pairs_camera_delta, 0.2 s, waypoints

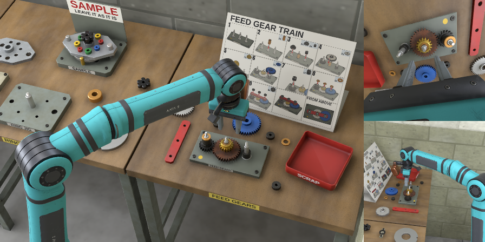R 146 19 1860, 8 63 77, -93 -22 28, 44. Camera 1565, -8 -64 -77

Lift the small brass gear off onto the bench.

position x=-9 y=+30 z=+8 rotation rx=-0.3 ry=-0.1 rz=+0.1
